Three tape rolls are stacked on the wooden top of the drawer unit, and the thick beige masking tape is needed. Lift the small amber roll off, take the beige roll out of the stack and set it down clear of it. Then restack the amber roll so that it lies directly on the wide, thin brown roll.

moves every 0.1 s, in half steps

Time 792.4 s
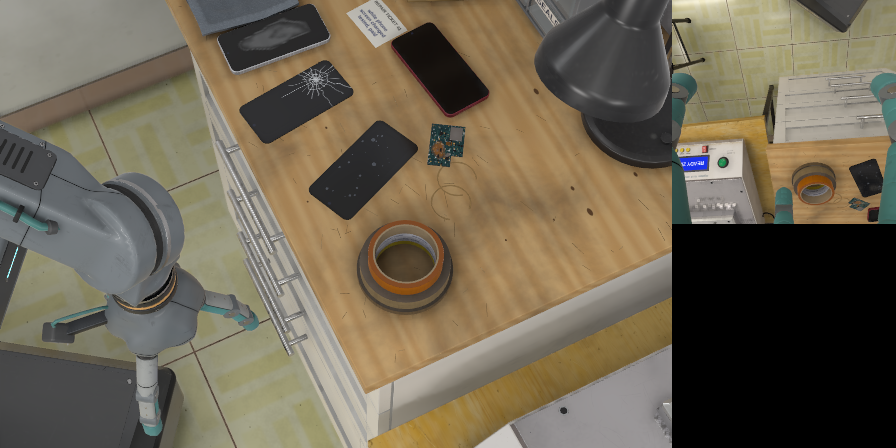C562 R458754351500600500518500598142t500418647i571541647m429541647e387665372

Rt500501500i499500500m501500500
R507500504493492498500t500511500i491495500m509495500
R518502514484480494500t500510503i487493504m513493504
R540506529477470491500t500503500i497498500m503498500
R565510546473464490500t500500499i499499499m501499499
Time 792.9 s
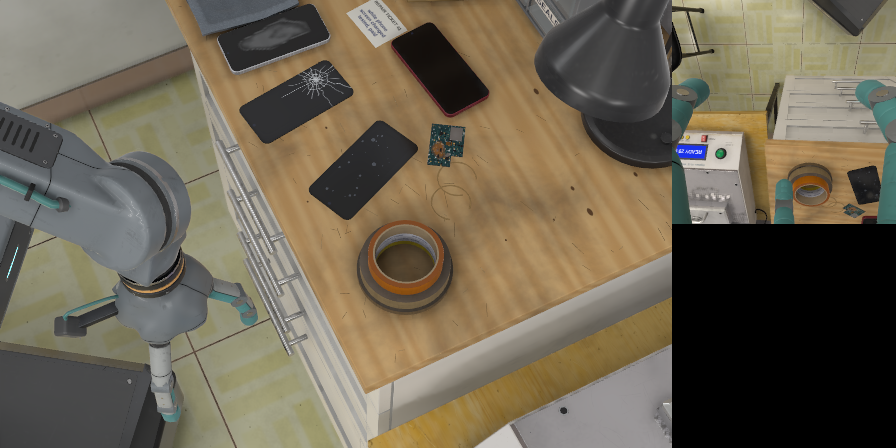C562 R461755354503600492508508599129t500426648i562536649m438536649e387665373

R588516563470460489500
R607520572468460487500t500502499
R615522581468458487500t500505501i495497501m505497501
R619522582468460487500t500519502i476486502m524486502
R620522584470458487500t500502500i498499500m502499500
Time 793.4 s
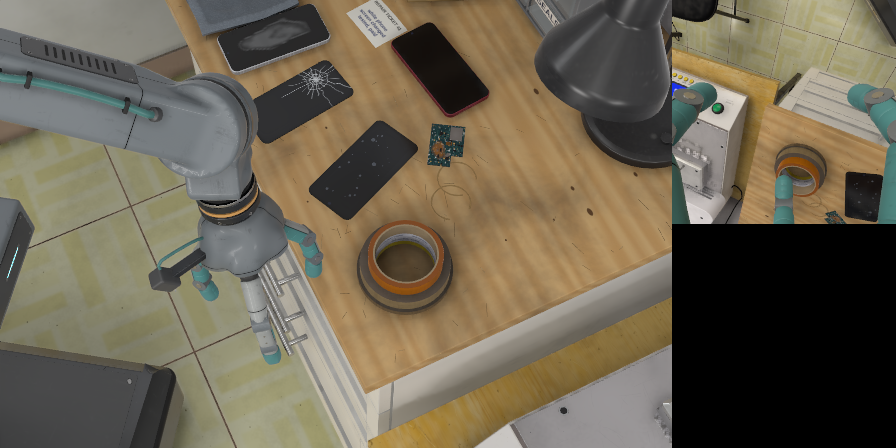C562 R483759367515595473482529594103t500437648i550529649m450529649e399669381

R620522584470460487500t500510500i487493500m513493500
R620524584470458487500t500491498i513507497m487507497
R619524582470460487500i510506498m490506498
R619530580470460487500
R616536578468458487500i505503499
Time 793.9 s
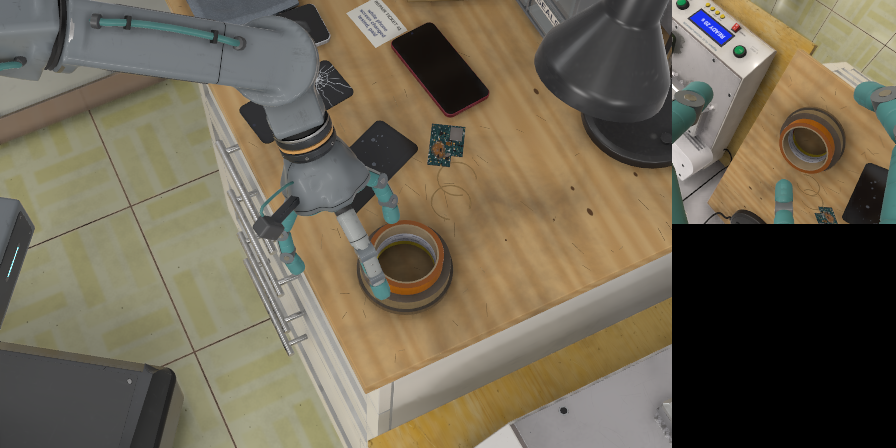C562 R507763383531587461461549578124t500430647i560535647m440535647e414679391

R604548571468458487500
R584558557468458487500
R557560539470458487500
R530552521470458487500
R511538510475466490500
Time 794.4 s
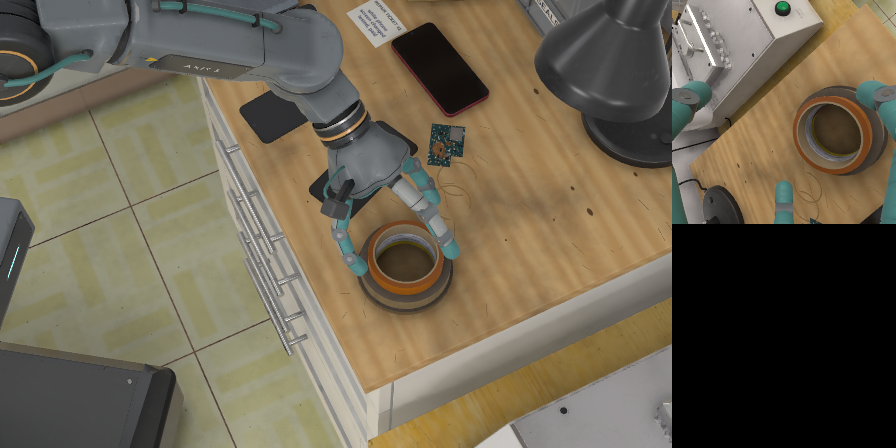C562 R521774392549574454447567553125t500430646i561535647m439535647e424689400

hold
R498508500493490496500
hold
hold
R500498498
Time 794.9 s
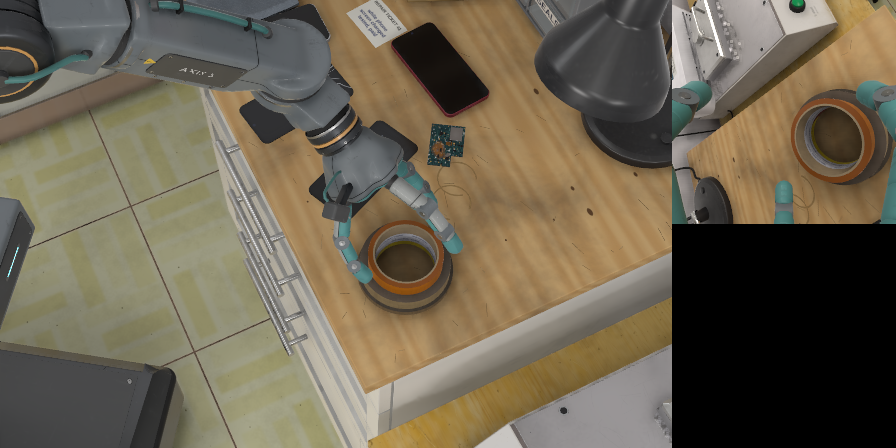C562 R522776393554571454446571545125t500430646i561535647m439535647e424689401

hold
hold
hold
R497496497
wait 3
R500502498
R500520502
R504542507
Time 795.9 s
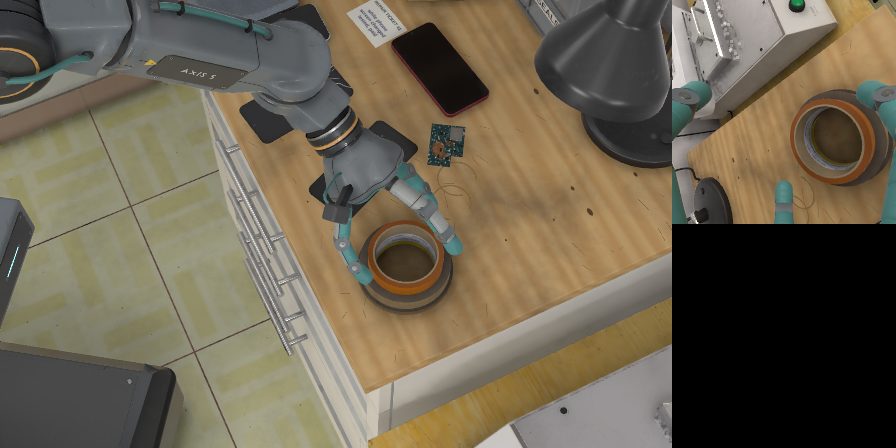C562 R522776392554571454446571546125t500430646i561535647m439535647e424689401

R504558507
R503560505t500507500i495497500m505497500
R500544502t500513500i490494500m510494500
R500526500i490494500m510494500
Rt500507500i490494500m510494500
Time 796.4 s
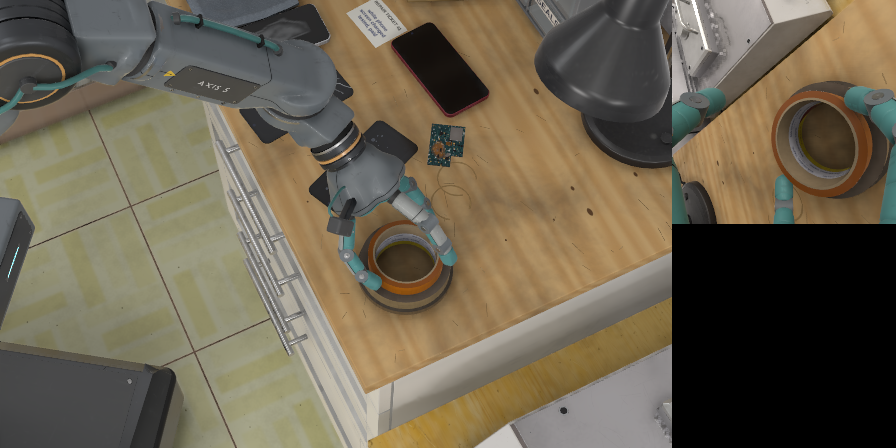C562 R522786394554571454446571546106t500440646i553531647m447531647e428694403

Rt500503500i489494500m510494500
Rt500503500i500501500m500501500
Rt500505500
Rt500508500
Rt500508500m500501500
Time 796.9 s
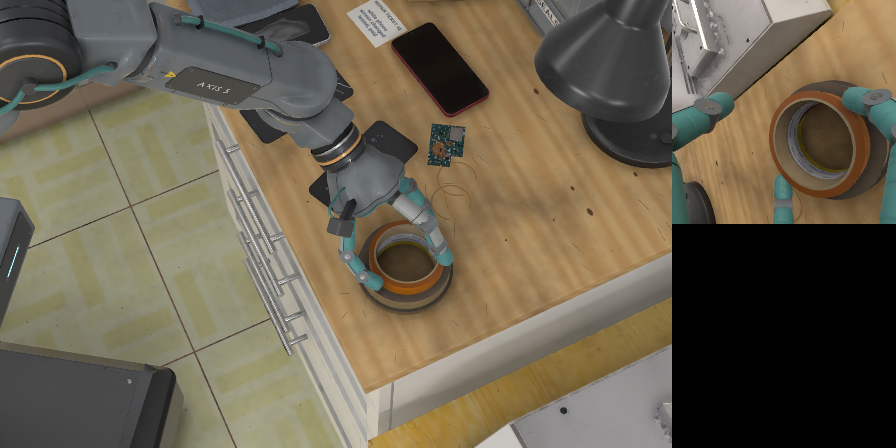C562 R522787394554571454446571546098t500449647i552529646m448529647e429695403

Rt500507500
hold
Rt500504500
Rt500501500i496498500m504498500
Rt500504499i490495500m510495500
Rt500509499i483491500m517491500
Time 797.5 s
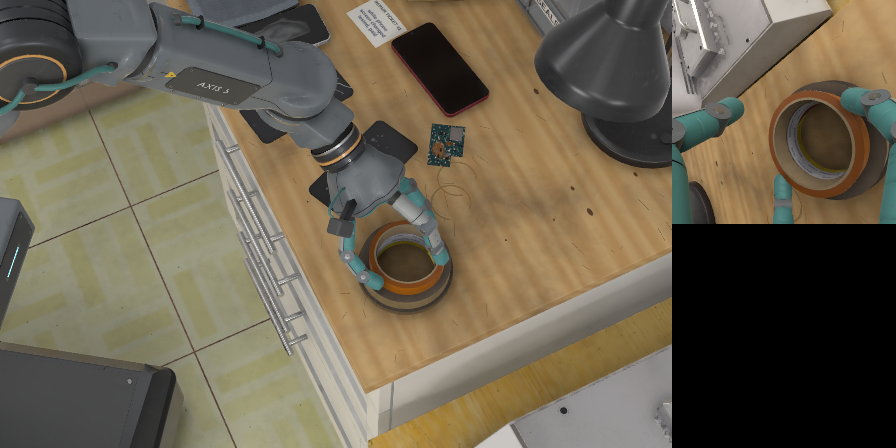C562 R522787394554571454446571546090t500457646i551528646m449528646e429695403

R498498499t500511498i481490499m519490499
Rm519492499
hold
hold
hold
R505486497
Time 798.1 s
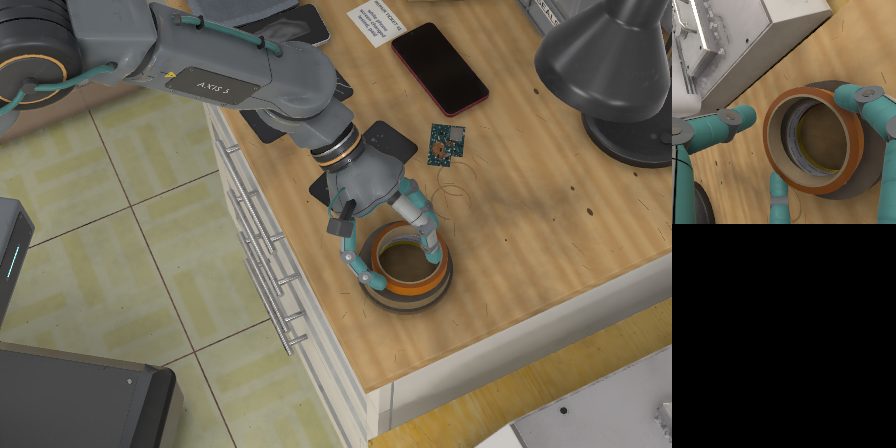C562 R522787394554571454446571546080t500466644i550523647m450523647e429695403

R518474498500498500500
R551468498502494500500
R586470497502488500500
R619484497500480500500
R635498497500474498500
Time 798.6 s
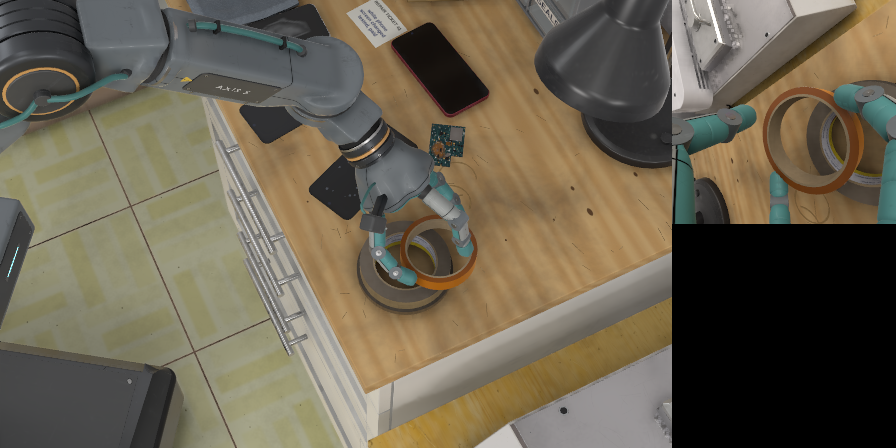C562 R533782394556571457443570543080t500466644i550523647m450523647e433699402

R627522497500472498500
R604540497501472498500
R569546495501474498500
R536542497501476498500
R514528499
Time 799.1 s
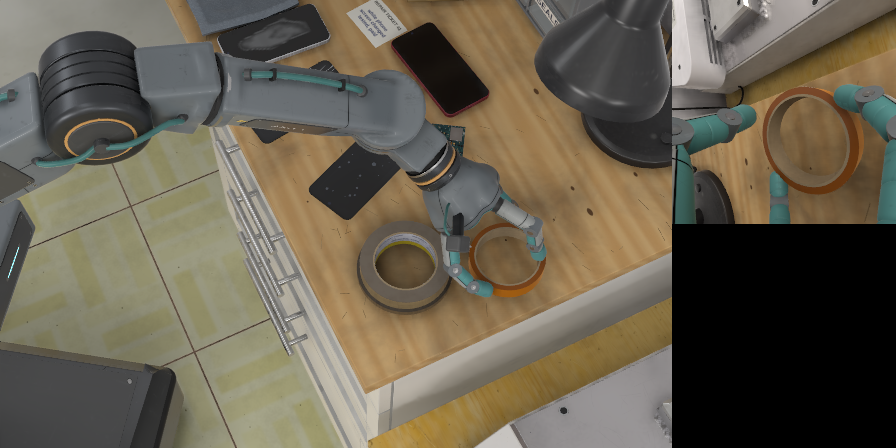C562 R552788394562571467437570534080t500466644i550523647m450523647e443713398

R503516497500490498500
R500504498
hold
hold
hold
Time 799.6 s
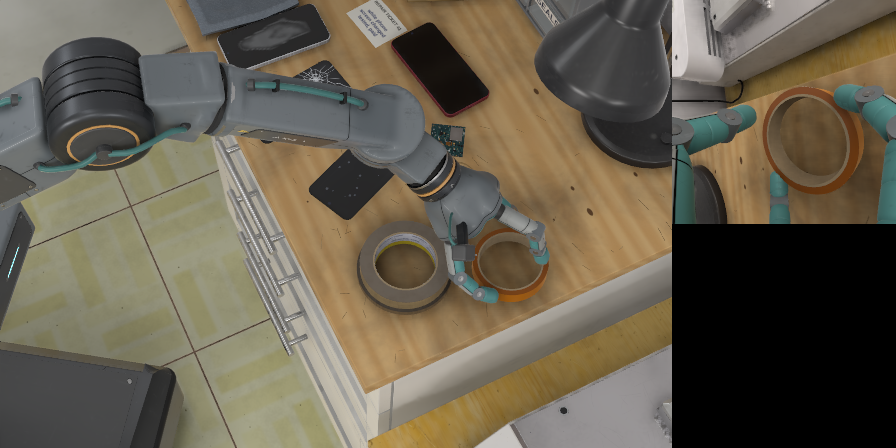C562 R553791393565570470436571530080t500466644i550523647m450523647e443713398

hold
hold
R496496501
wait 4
R497506497
R497516495500502502500
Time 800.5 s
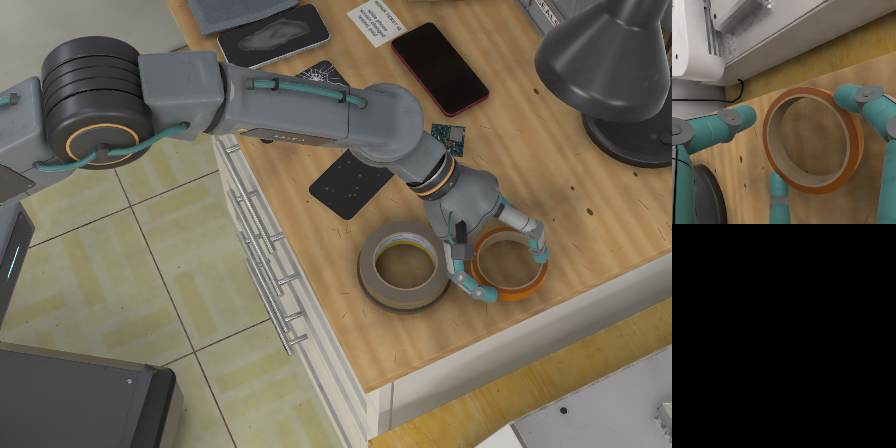C562 R553791394565570470436571530080t500466644i550523647m450523647e443713398

R497518495
R499514496t500499500i483494499m517494499
R498506499500500500500t500491502i490498500m510498500
R498500499t500475503i503505501m497506501
R498494499t500466502i510513500m488511500
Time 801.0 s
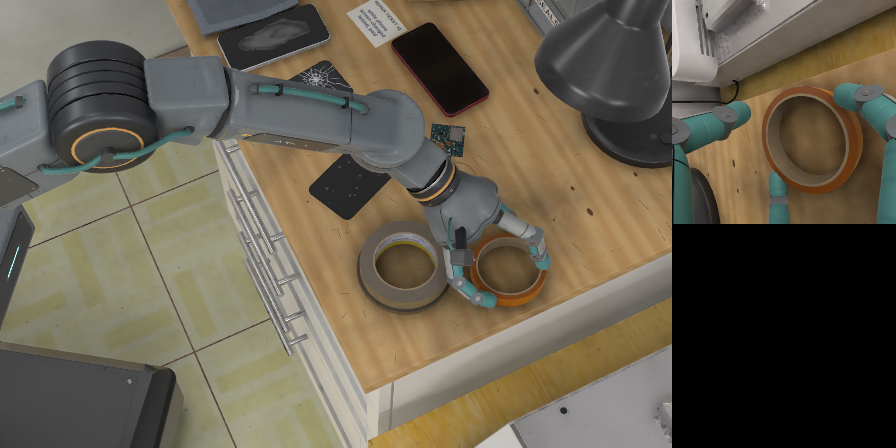C562 R553794393564571470436570530087t500457647i551523647m449523647e444715398

R498490499t500474500i513512499m487512499
Rt500484499i510510499m490510499
Ri504505499m497505499
Ri500502500
hold
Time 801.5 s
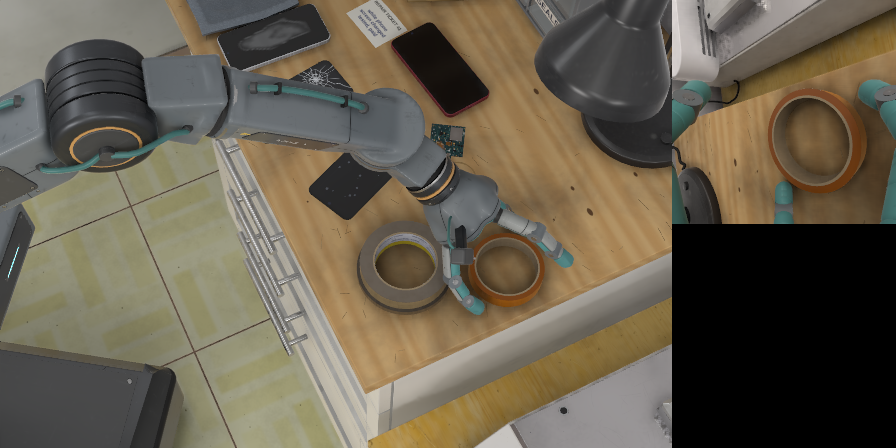C562 R553793393564571470436570530127t500429647i562536646m438536647e443714398

hold
hold
R498486499
R496472499
R484450500499500496500
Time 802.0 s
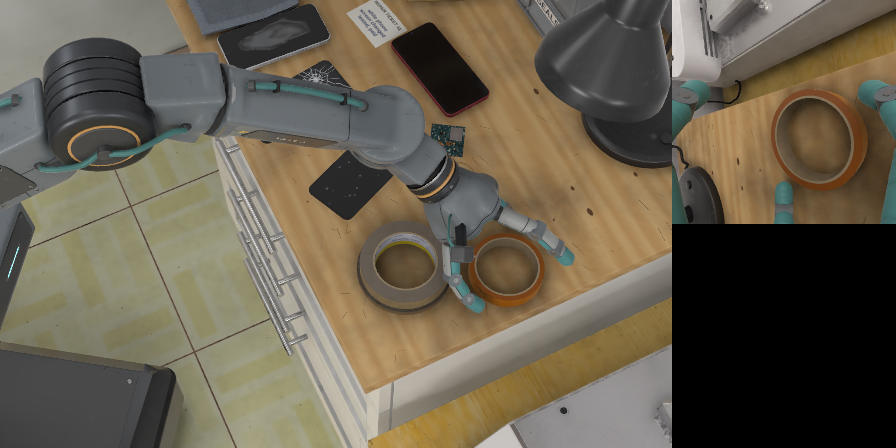C562 R553791393564571470436571530127t500428647i562536646m438536646e443714398

R465434500496500493500
R433434502495500487500
R404446503492500484500t500495500i504502500m496503500
R382466507491500480500t500491500i509505500m491505500
R376482506491500480500t500491500
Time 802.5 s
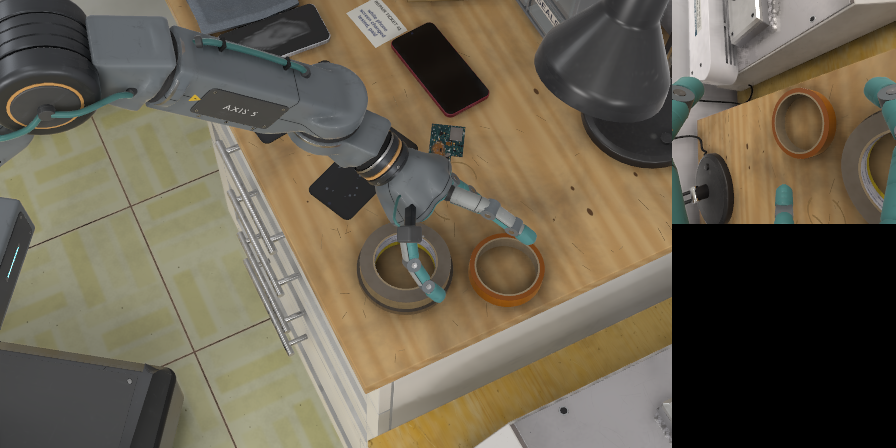C562 R541782394569564467442577527137t500424647i566538647m434538646e433698399

R385494508490500478500
R401498506491500480500
R427502506491500482500
R451502502494500485500
R473502500
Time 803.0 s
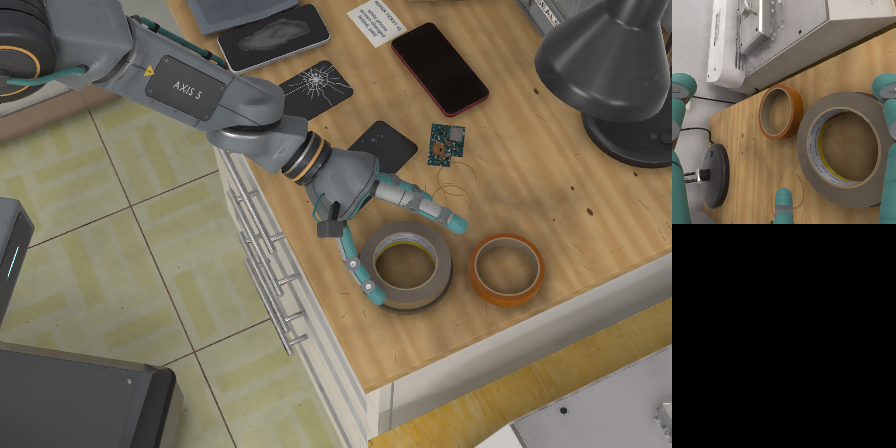C562 R522781395578552464453586522142t500418647i571541646m429541646e424690402

R487500499499500494500
hold
hold
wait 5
R500500498
hold
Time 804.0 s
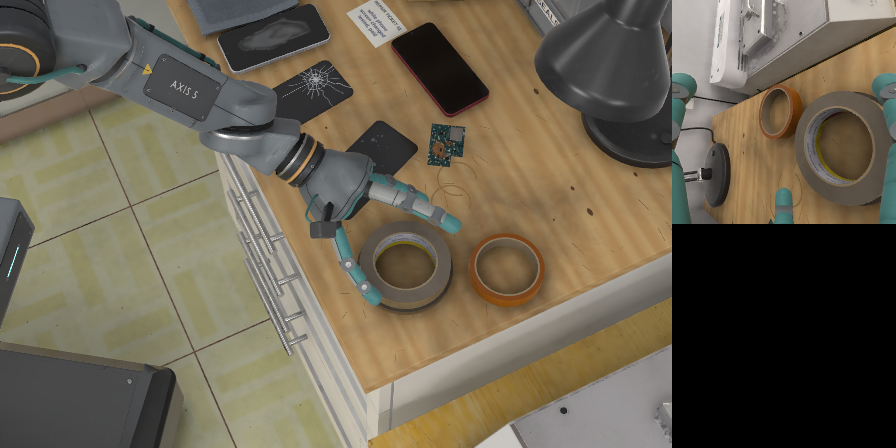C562 R521781395578550463455587521142t500418647i571541646m429541646e424689402

hold
hold
R498514499
R498530499
R498542499
R500542498t500506500i494497500m506497500
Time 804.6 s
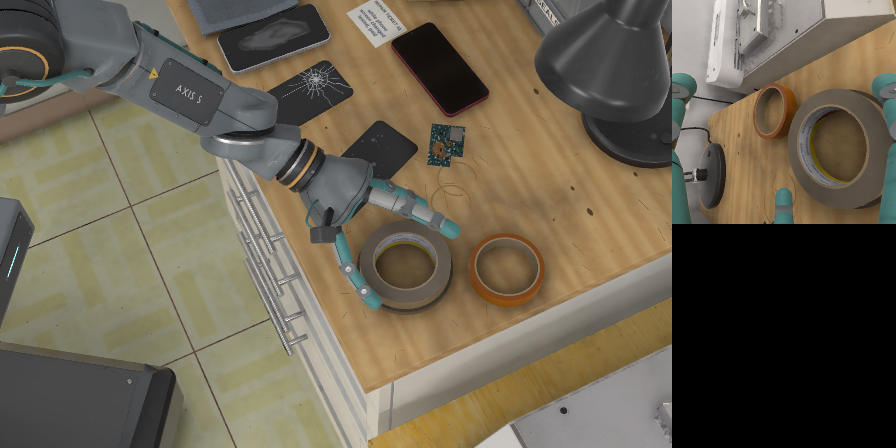C562 R521784395578550463455587522142t500418647i571541646m429541646e426692403

R500530498t500512500i489494500m511494500
R500520498t500512500i490494500m511494500
Rt500509500i491494500m510494500
Rt500506500i502501500m499500500
Rt500505499
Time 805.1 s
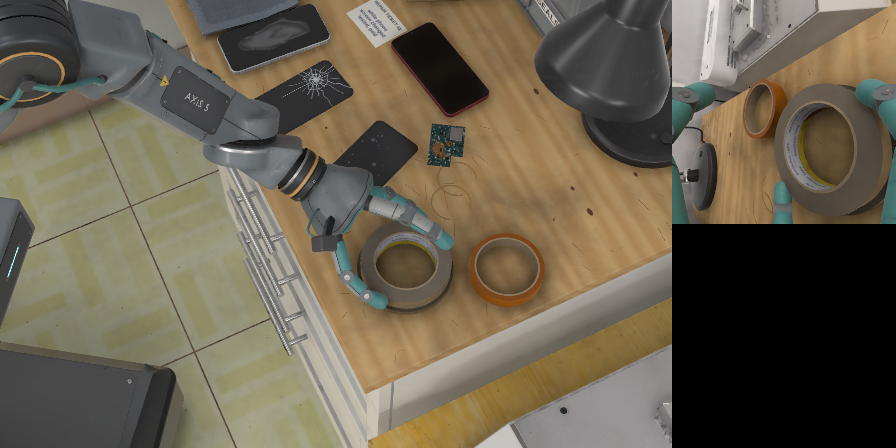C562 R522789395578550463455587521123t500433647i562534646m439534646e428694403

Rt500505499
Rt500506500m500501500
Rt500507500
Rt500506500
Rt500504500
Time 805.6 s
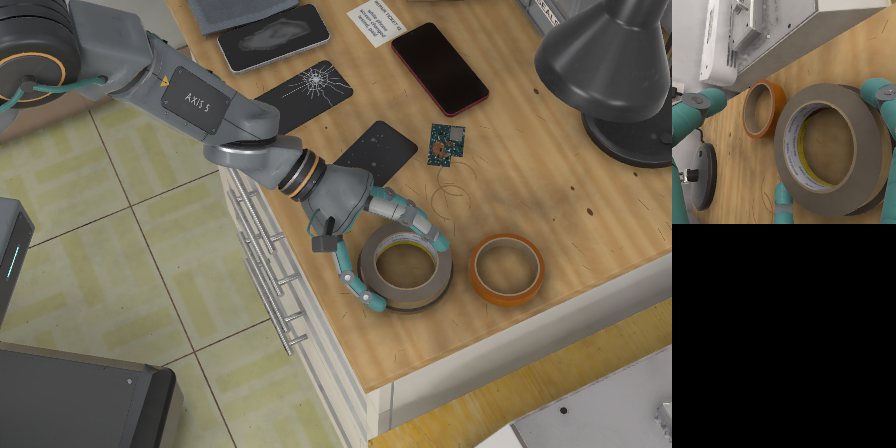C562 R522789395578550463455587521120t500442646i564537647m438536646e428694403

Rt500502500
Rt500493501i495497501m506497501
Rt500494500i496498500m505498500
Rt500502500i490494500m511494500
Rt500499500i495498501m505498501
Rt500505501i488494503m512494503
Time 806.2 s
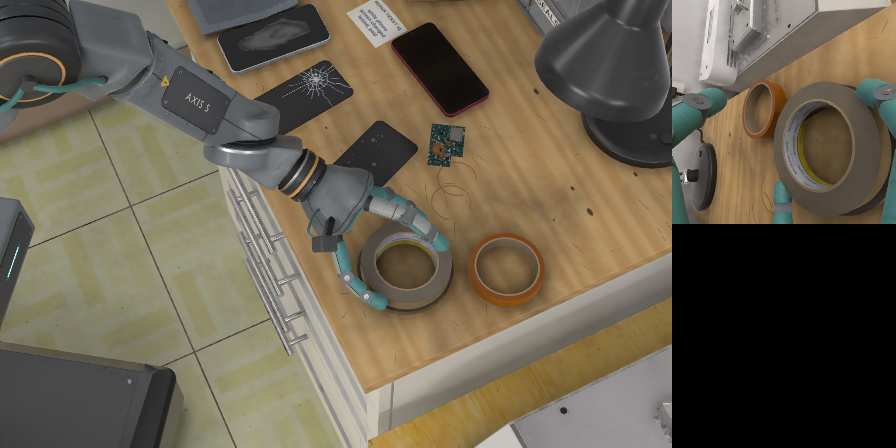C562 R522790395578550463455587521116t500441647i562534646m440533646e428694403

Rt500508500i481491503m519491502
Rt500510500i480491503
Rt500506500i481492502m519492501
R498494500
R500484502
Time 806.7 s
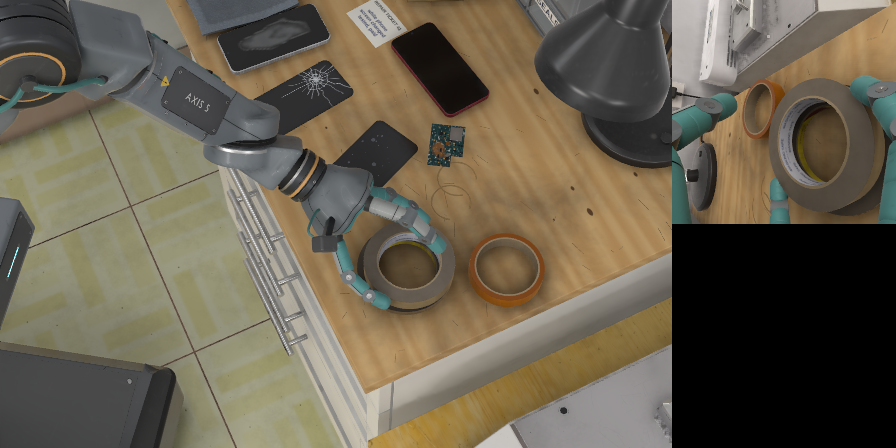C562 R522789395578550463455587521106t500450647i561529648m441528647e428694403

R508472508i481495502
R530464528
R556464552
R580472575500498500500
R594482588
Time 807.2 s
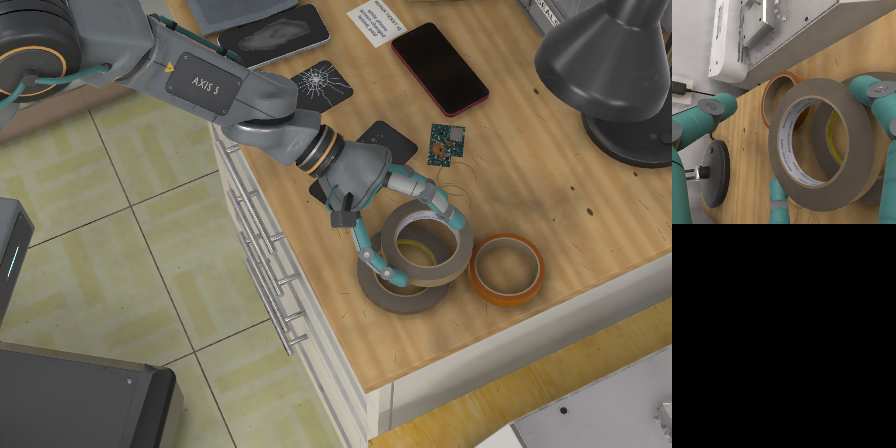C562 R529784402578550463455587521106t500450647i561529648m441527647e429696406

R602490594
R605496598
R605500600
R602504596
R589514585
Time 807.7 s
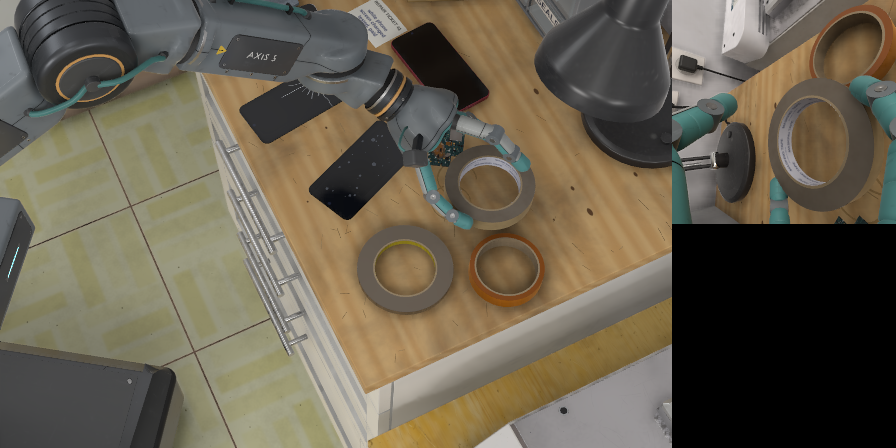C562 R549784420578550463454586521106t500450647i561529648m441527647e437713416

R573524568
R548530546
R527528524
R511518510
hold
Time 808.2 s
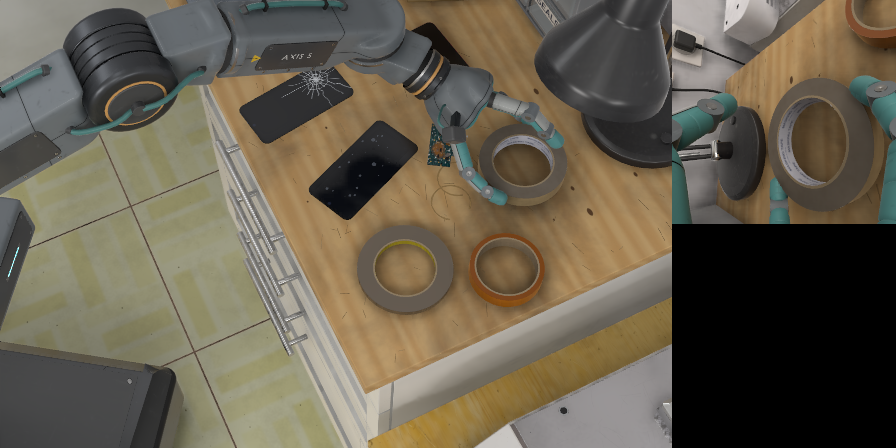C562 R559789430578550463454586521106t500450647i561529648m441527647e443731421

hold
hold
hold
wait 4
R498506499
R497514497
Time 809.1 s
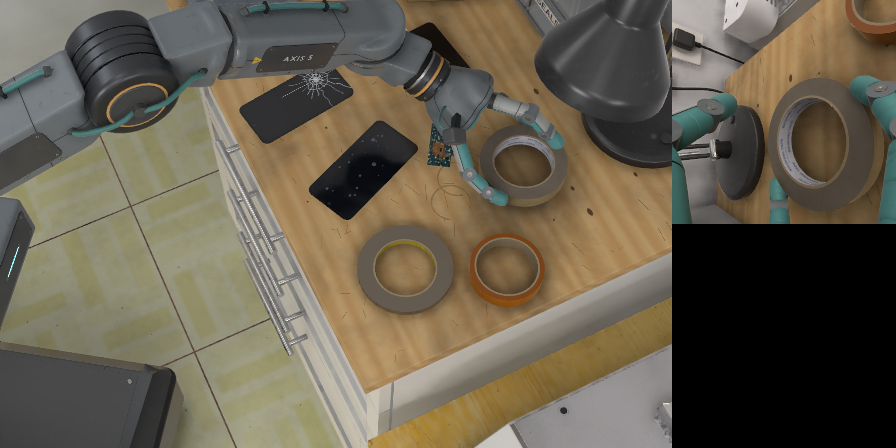C562 R560790430579550464455587521106t500450647i561529648m441527647e443732421

R497518497
R497514497i483494502m517494501
R498506499t500493501i489498502m510498502
R498498499t500480502i502505502m497506502
R498492499t500473500i510510499m488511500
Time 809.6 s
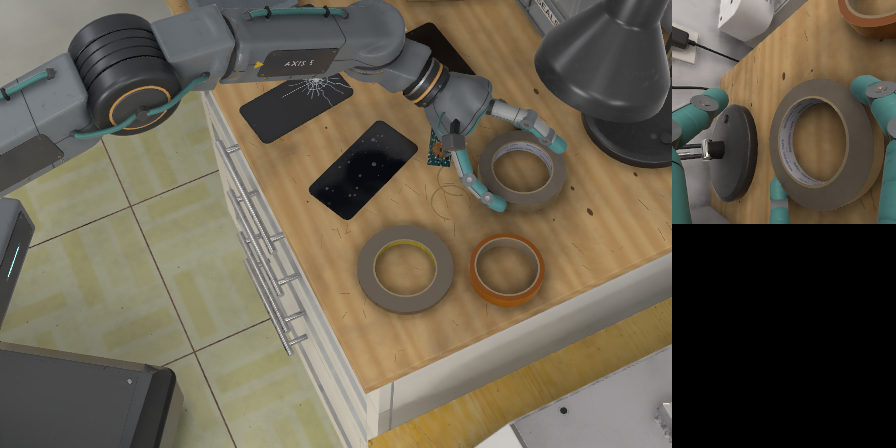C562 R559793430579550464455587521119t500437649i563531649m439530649e443733421

R498488499t500476498i511510498m487512498
Ri508509497m491510497
Ri502505499m498505499
Ri500502500
hold
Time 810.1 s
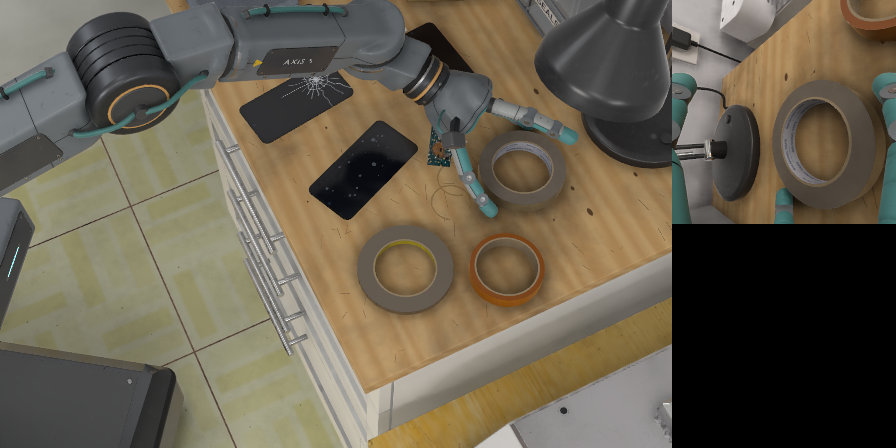C562 R559792430579550464454587521142t500418647i571541646m429541647e443733421

hold
hold
R498482499
R497468495
R495450479
R488444453
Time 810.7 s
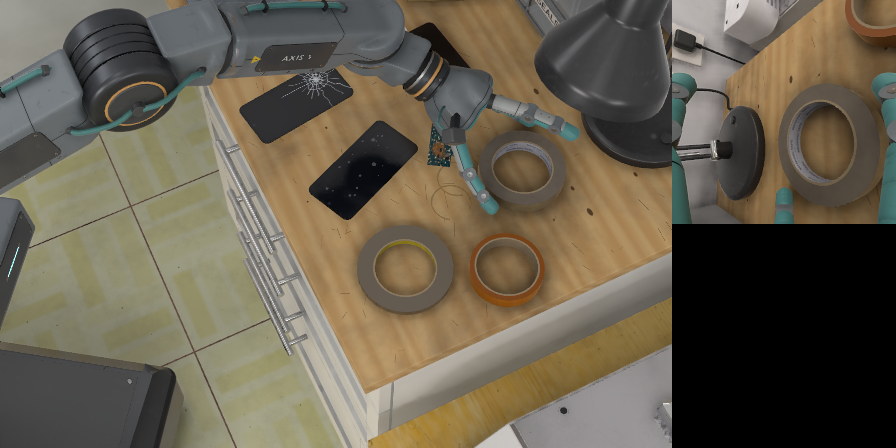C562 R559788429579550464455587521142t500418647i571541647m429541647e443730420

R482454418
R474470387500502500500t500505500i495497500m504497500
R470486369
R468494364
R471496373t500503499i497498499m503498499
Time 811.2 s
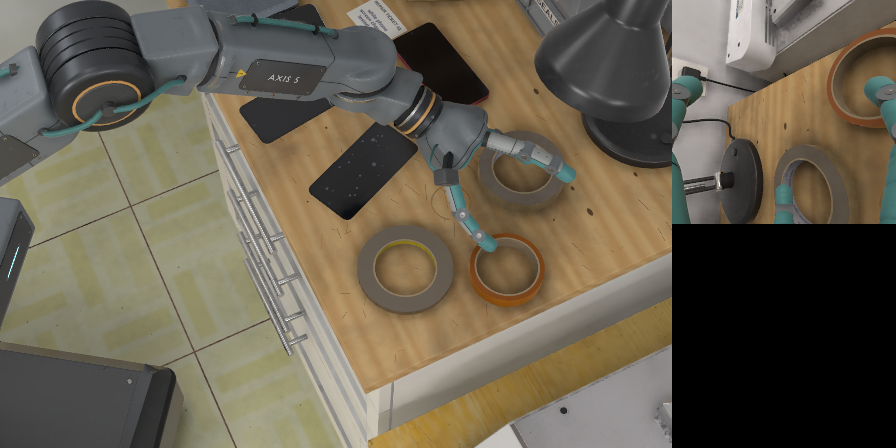C562 R555783409579550463455587521138t500423647i566538647m433538647e440714409

R472500389t500502500i499500500m501500500
R480506420t500503501i495497501m505497501
R486510452t500501500i499500500m501500500
R492510477t500504502i493496502m507496502
Rt500499500i501500500m499501500
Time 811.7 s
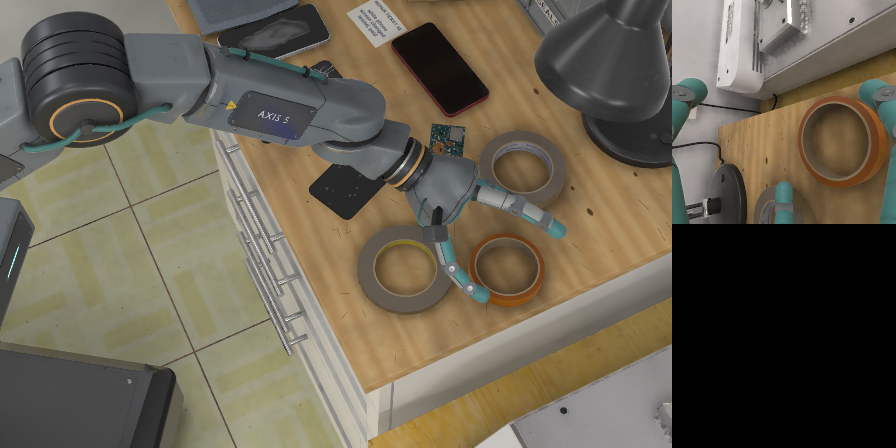C562 R552784395578550463455587521131t500426647i563536647m437537647e439708401

Rt500500499i502501499m499501499
R499498496
Rt500500499
R500498498500500498500
R498498499
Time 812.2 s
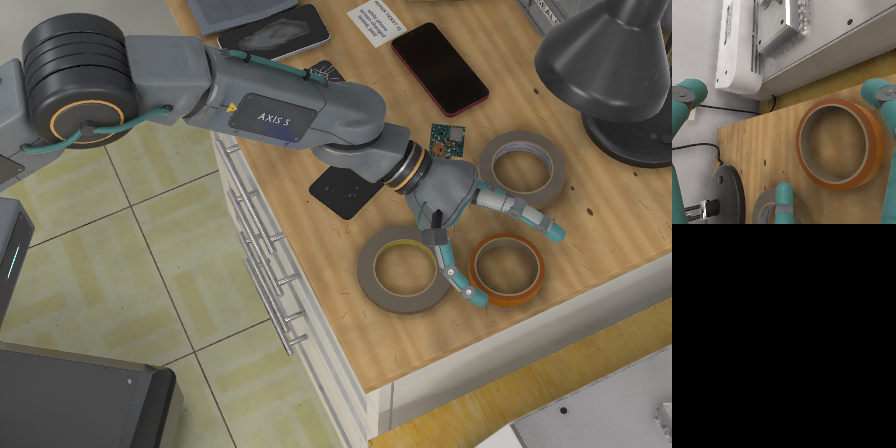C562 R552784394578550463455587521132t500426646i564537647m436537647e439709401

hold
hold
hold
R500512498
R501528498500500502500
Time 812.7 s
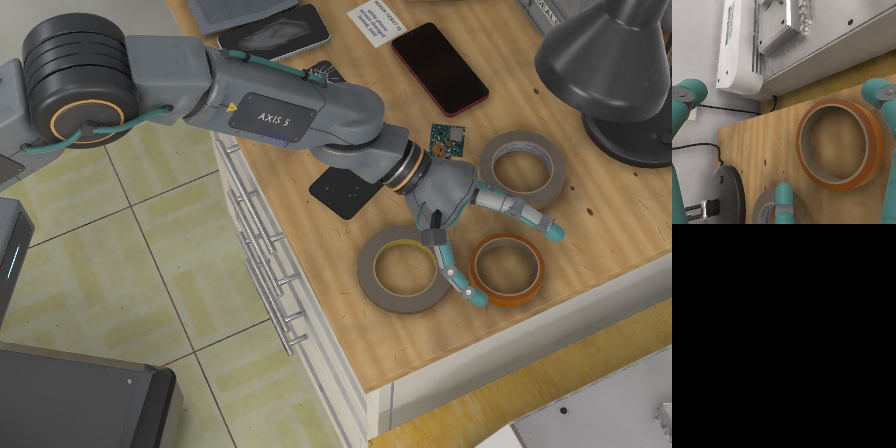C562 R552785394579549463455587521132t500426646i564537646m436537647e440709401

R501542498
R501542498t500507500i494497500m505497500
R500532500t500513500i489494500m510494500
R498518499i489494500m510494500
R498508499t500508500i489494500m510494500
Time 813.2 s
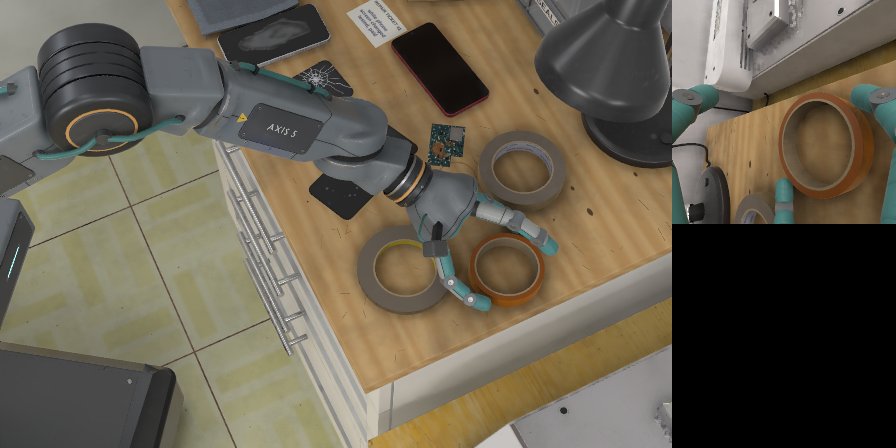C562 R552792394578550463454587521112t500437646i555532646m444532647e442713402

R498502499t500504500i489494500m510494500
Rt500503500i489493500m510494500
Rt500505500i501500500m500501500
Rt500507500i501502500
Rt500509500
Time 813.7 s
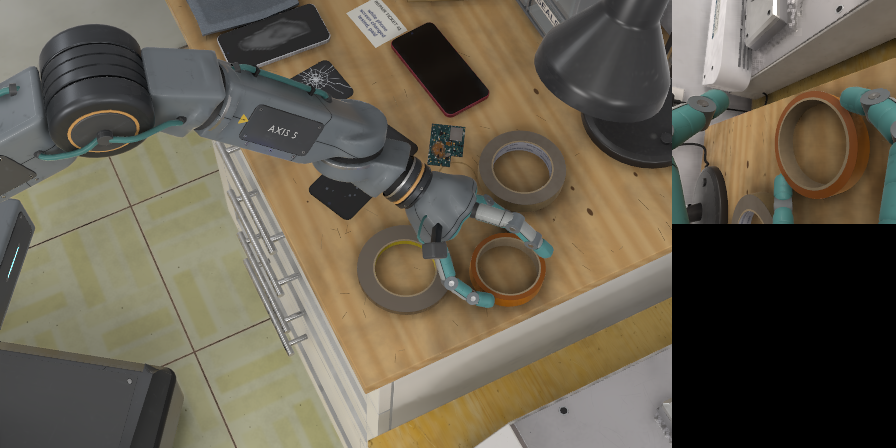C562 R552793394578550463454587521101t500443646i551528646m448529646e442714402

Rt500508500
Rt500507500
Rt500505500
hold
Rt500499500i497498500m503498500
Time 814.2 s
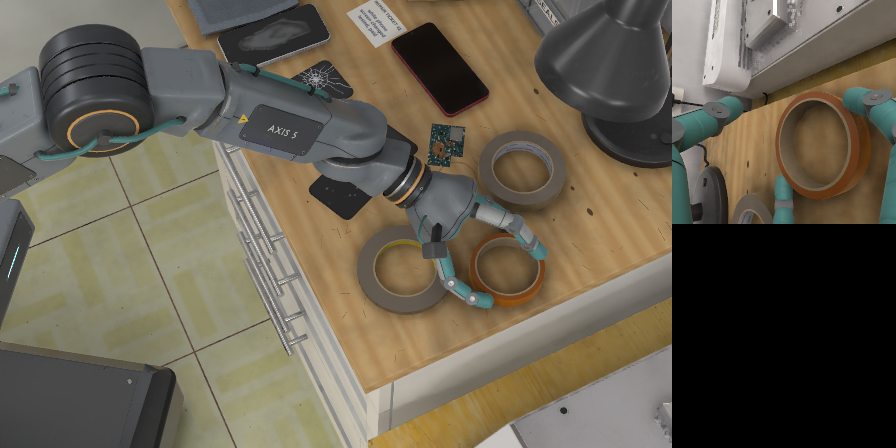C562 R552793394578550463455587521095t500455647i552530646m448530646e442713402

Rt500504499i491495500m509495500
Rt500509499i484491500m516491500
Rt500512498i480489499m520489499
Ri481491499m519491499
hold
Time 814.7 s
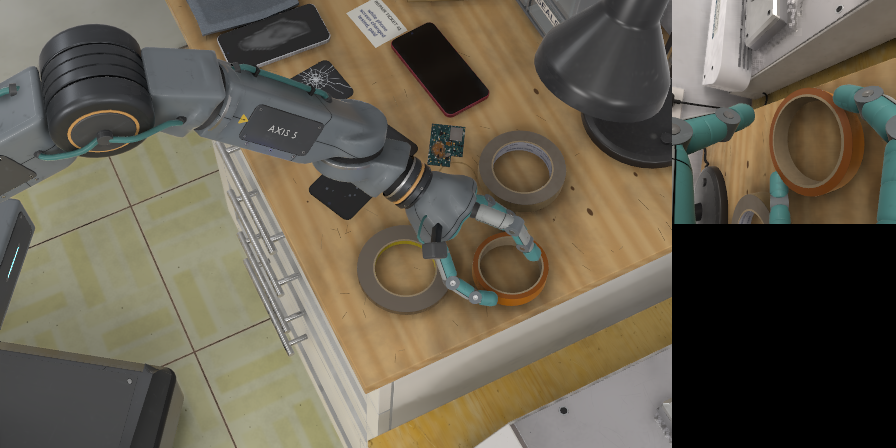C562 R552793394578550463454587521081t500465645i550522647m450523647e442714402

hold
R494484500
R485472500
R453462501
R418464502
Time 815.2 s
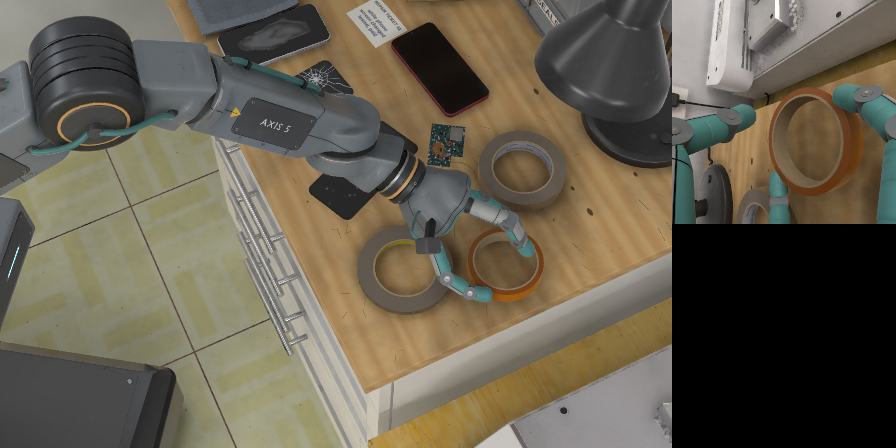C562 R549789394578550463455587521080t500466644i550522647m450523647e440710402

R386472504
R368482506
R368492506
R382498505502500500500
R410504502
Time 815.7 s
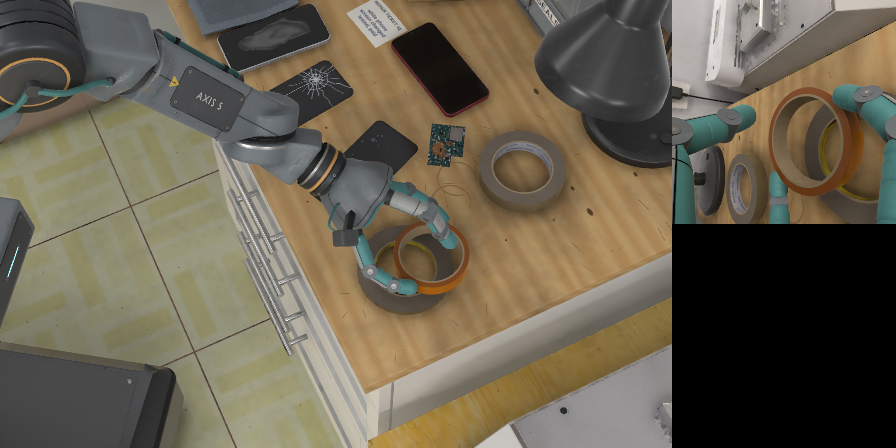C562 R526787395579550464455587521080t500466644i550522647m450523647e429695403

R440508500
hold
R485504500
hold
hold
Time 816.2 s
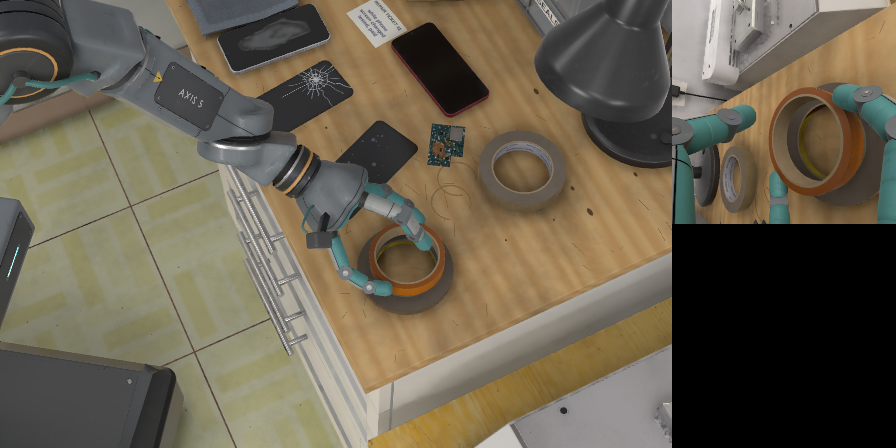C562 R520788396579550464455587522080t500466644i550522647m450522647e427693404

hold
R497510497
R497520497498500500500
R497522497
R498516499i483494499m517494499
Rt500491502i490498500m510498500
